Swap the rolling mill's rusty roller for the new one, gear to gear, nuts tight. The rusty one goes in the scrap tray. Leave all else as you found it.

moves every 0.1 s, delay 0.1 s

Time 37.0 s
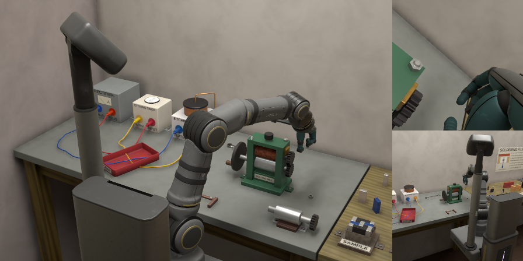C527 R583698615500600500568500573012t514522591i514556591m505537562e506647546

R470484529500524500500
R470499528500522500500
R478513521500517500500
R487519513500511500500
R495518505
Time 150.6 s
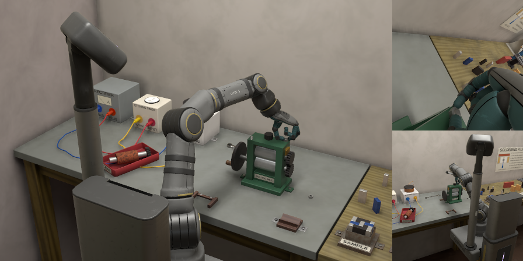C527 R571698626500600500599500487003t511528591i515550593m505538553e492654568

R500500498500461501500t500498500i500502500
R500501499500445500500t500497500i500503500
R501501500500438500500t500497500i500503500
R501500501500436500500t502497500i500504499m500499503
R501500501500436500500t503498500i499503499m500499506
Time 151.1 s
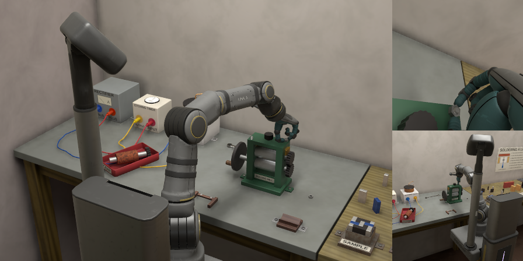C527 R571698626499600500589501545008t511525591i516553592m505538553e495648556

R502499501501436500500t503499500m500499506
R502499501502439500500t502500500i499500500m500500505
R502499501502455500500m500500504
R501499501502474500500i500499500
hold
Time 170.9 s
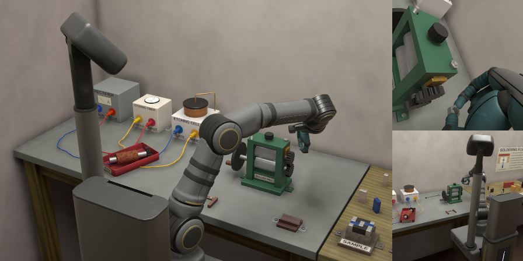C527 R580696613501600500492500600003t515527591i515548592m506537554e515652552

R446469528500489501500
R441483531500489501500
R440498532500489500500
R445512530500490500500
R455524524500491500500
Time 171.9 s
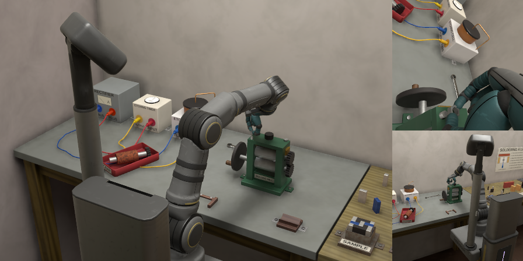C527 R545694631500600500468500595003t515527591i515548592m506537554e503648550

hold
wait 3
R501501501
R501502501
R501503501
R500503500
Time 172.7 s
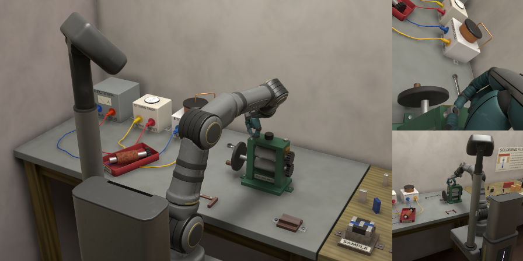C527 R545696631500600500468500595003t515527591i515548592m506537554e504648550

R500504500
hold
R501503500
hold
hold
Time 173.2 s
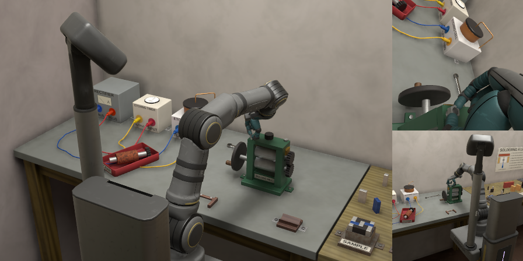C527 R545697631500600500468500595003t515527591i515548592m506537554e504648550

hold
R501500499500522500500t500505498i501495497
R501500498500541500500
R500501498500541500500t500502499i500498499
R501503498501526500500t500499500i500501500
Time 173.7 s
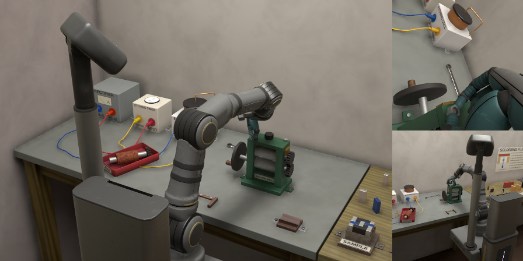C527 R545697631500600499493501600003t515527591i515549592m506537554e501646547

R505503499t501498500i500501500
R510503500i500501500
R511501503500500500500t500499500
R507500505
R493500506t500501500i500502500m500499503
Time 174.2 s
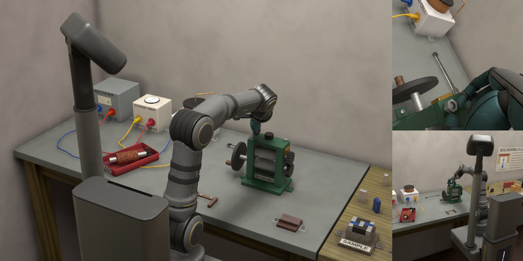C527 R548698631500600500508500600006t515525590i515550592m506537554e498645545

R481500504t500501500m500500505
R479499496i500501500m500500505
R486499490t502502500
R504500490t502503499
R520500492m500500502
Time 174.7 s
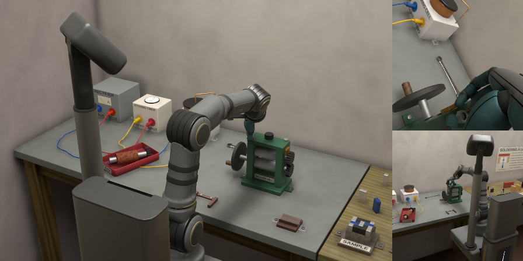C527 R542698631500600500507500600006t515526591i515552592m506537560e496645543

R522500503
R515500510
R497500511
R481500508
R479500497
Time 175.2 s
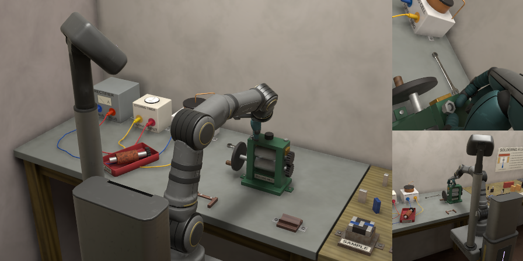C527 R547698632500600500507500600006t514526590i515552592m506537561e499646546

R485500491
R503500490
R520500492
R522500502m499500501
R515500509
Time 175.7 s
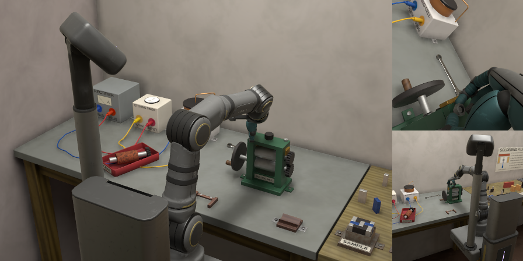C527 R545698630500600500507500600006t515527590i515554592m506537562e497645543

R496500511
R481500508
R479499498
R486500491
R504500490
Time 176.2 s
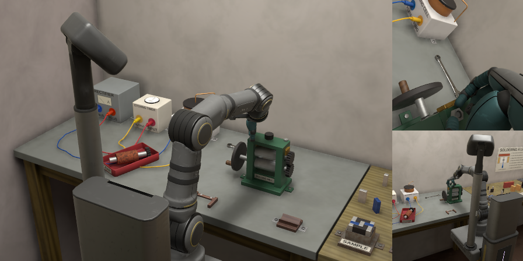C527 R543698632500600500507500600007t514525591i515552592m505537562e497645544

R520500492
R522500502
R515500510
R497500511
R481499508
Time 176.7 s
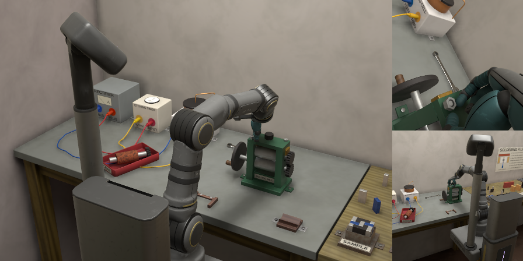C527 R548698631500600500507500600005t515527590i515553592m505537562e498645545

R479499498
R486499491
R503500490
R520500492
R522500502
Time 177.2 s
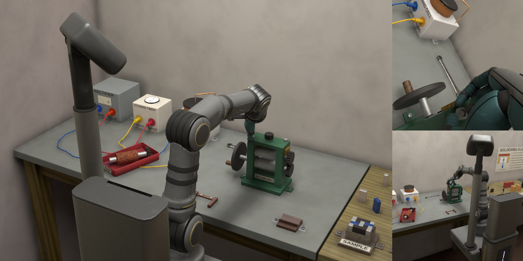C527 R544698630500600500507500600005t515527590i515552592m505537562e496645542

R515500509
R497500511
R481500508
R479500498
R486500491
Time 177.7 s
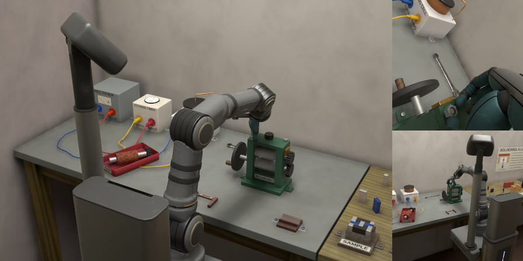C527 R546698632500600500507500600007t512525591i515552592m505537562e498645545

R503500490
R519500491
R521500495
R516500497
Ri500497499
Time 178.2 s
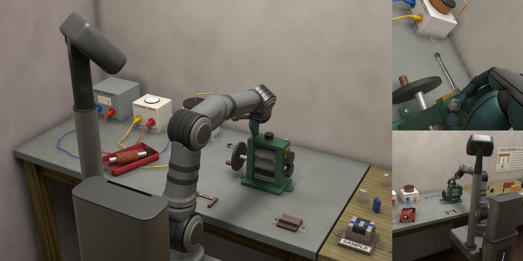C527 R547698629500600500507500600006t515527590i515554592m505537562e497645543

hold
hold
R501500507
R500500513
R490500514
R480500508
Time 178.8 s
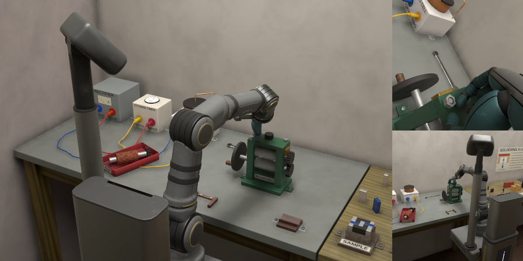C527 R548698630500600500507500600004t515527590i515552592m505537562e498645545

R479499497
R485499490
R503500490
R520500493
R522500503
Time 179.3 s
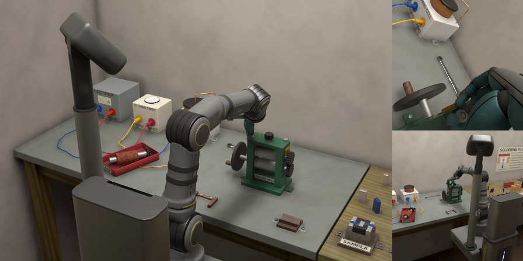C527 R543698630500600500507500600005t515527590i515552592m505537562e496645542

R515500509
R497500510
R481500507
R479499498
R486499491
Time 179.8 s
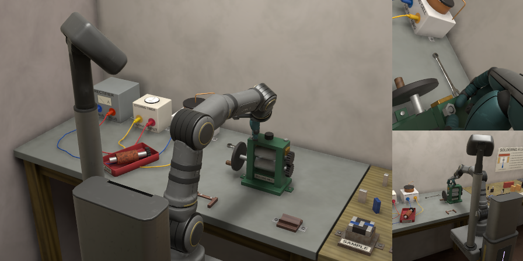C527 R546698632500600500507500600006t513525591i515552592m505537562e498645545

R504499490
R520500492
R522500502
R516501509i500498499
R497500511
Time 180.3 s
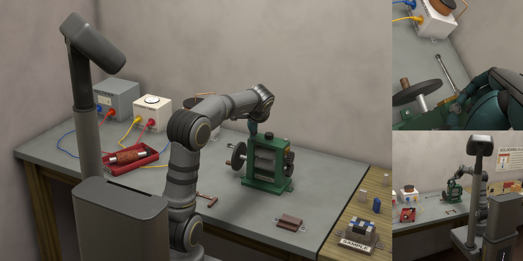C527 R546698630500600500507500600005t515527590i515553592m505537562e497645544

R481500508
R479499498
R486500491
R503500490
R520500492
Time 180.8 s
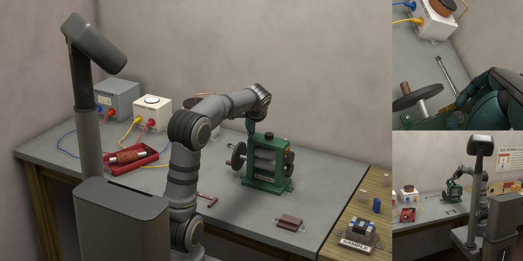C527 R543698631500600500507500600006t514526591i515552591m505537562e496645543

R522500502
R516500509
R497500511
R481500508
R479499497
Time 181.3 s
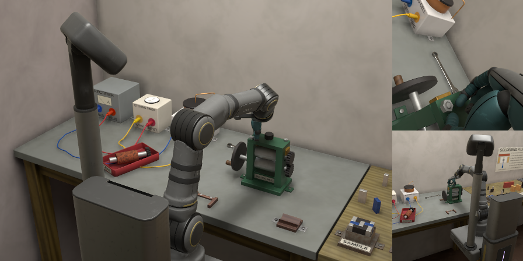C527 R548698631500600500507500600005t515527590i515552591m505537562e499646546

R485499490
R503500490
R520500493
R522500503
R516500509
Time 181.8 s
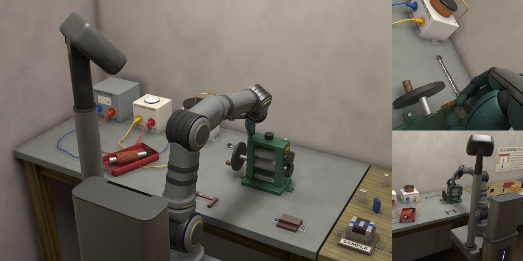C527 R544698630500600500507500600006t515527590i515554592m505537562e497645543

R497500511
R481500508
R479500497
R485500490
R503500489
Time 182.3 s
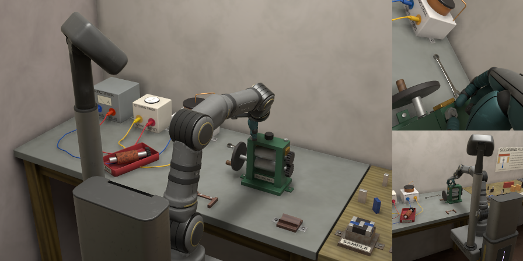C527 R544698632500600500507500600007t512524591i515552591m505537562e497645544

R520500493
R522500503
R517500509
R497500511
R481500508
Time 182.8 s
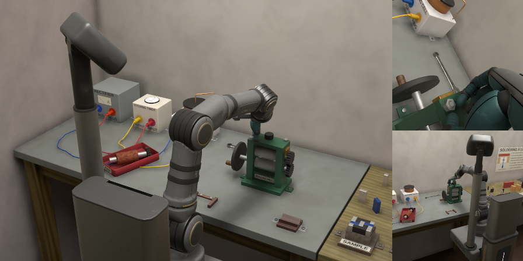C527 R548698631500600500507500600005t515527590i515552592m505537562e498645545

R479499498
R485499491
R503500490
R520500492
R522500496
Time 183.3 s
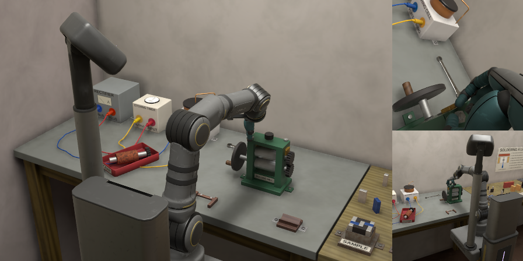C527 R543698630500600500507500600005t515527590i515552591m505537562e496645542

hold
hold
hold
hold
R501500506
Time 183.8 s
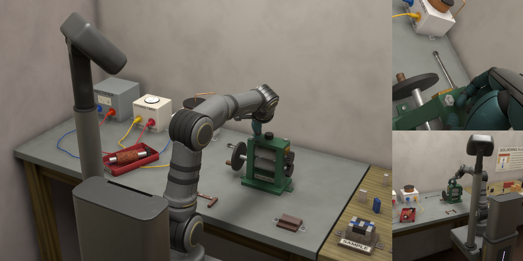C527 R548698629500600500507500600005t515527590i515552591m505537562e498645544

R499500511
R489500512
R480500508
R480499498
R486500492
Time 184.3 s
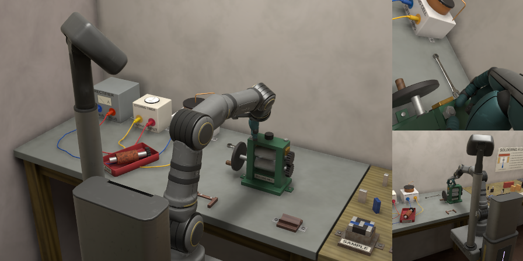C527 R545698632500600500507500600007t512525591i515552591m505537562e498645545

R505500490
R520500491
R522500495
hold
hold
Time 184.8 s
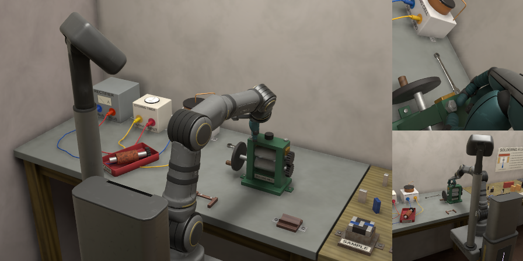C527 R547698629500600500507500600005t515527590i515553592m505537562e497645543

hold
hold
R499500504500505500500
R497500506500509500500
R493501507500513500500
R491501504500513500500
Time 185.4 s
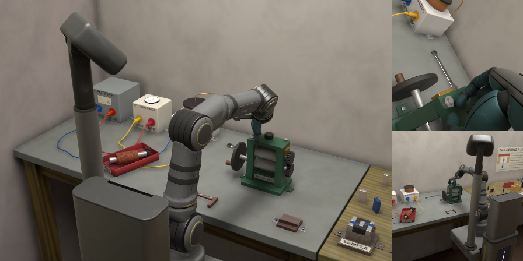C527 R548698629500600500510500600005t515527590i515552591m505537562e498645544

R493501502500510500500
hold
R499500501
Rt500499500i500498500
Ri500495500
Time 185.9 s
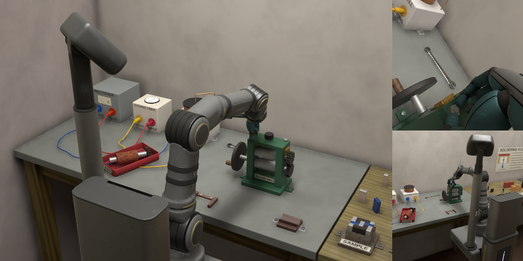C527 R545698631500600500523500597005t515527590i515552591m505537562e496645542

Rt500499500
Ri500495500
Rt501509497i502493496m500500499
Rt502518491i503486490m501500497
Rt503523486i505481484
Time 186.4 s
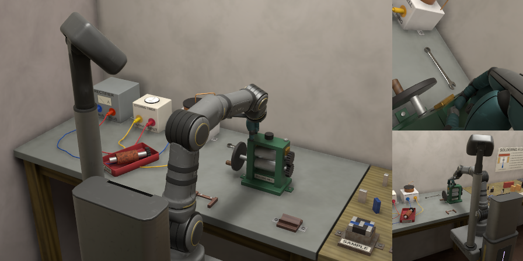C527 R545698631500600500523500597003t515527590i515548592m505537562e496645542

R500500500500502500500m500500497
R501501500500505500500t504523485i505479483m500500497
R501501499500514500500
R501501499500521500500m500500497
R501501499500519500500
